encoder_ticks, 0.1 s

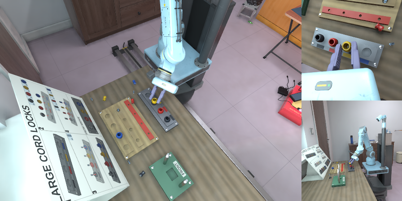R joints -20 17 36 131 -127 37 -57, 419 335 47, 70 34 -63, 43 -90 -1, 24. Torso joints 277. Base. Camera 682 671 695, -32 -43 -85, -83 55 4
1824,2239,2452,3542,605,2466,1402,24,277,0,0,2048

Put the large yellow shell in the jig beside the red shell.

1825,2257,2454,3550,567,2487,1426,15,277,0,0,2048
